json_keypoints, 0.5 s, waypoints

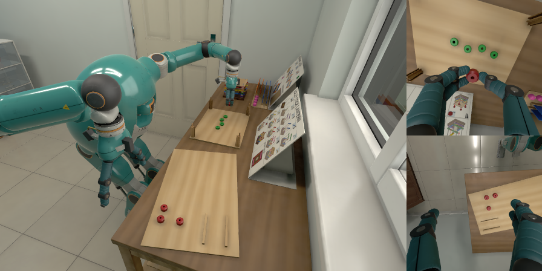R 365 -471 251, 0 0 -100, 0 100 0, 126, tips 0 -75 146, 12 74 147, -12 74 147. L 487 276 143, 1 0 -100, -17 99 0, 15, tips 0 16 145, 12 -16 146, -12 -16 146. Base. Camera 673 -791 666, -24 79 -57, 95 31 3
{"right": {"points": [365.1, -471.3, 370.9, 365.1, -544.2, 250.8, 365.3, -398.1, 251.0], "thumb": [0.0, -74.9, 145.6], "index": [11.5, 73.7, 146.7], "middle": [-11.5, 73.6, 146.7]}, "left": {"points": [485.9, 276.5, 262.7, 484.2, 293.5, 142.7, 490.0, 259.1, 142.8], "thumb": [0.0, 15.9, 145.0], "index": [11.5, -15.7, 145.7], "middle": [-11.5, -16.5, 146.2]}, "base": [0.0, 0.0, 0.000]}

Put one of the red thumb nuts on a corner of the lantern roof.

{"right": {"points": [365.3, -471.0, 370.7, 365.2, -544.0, 250.7, 365.4, -397.9, 250.7]}, "left": {"points": [495.4, 471.2, 262.9, 489.2, 478.3, 142.9, 503.2, 464.1, 143.0], "thumb": [0.0, 10.9, 143.0], "index": [11.5, -12.9, 144.9], "middle": [-11.5, -9.6, 144.1]}}
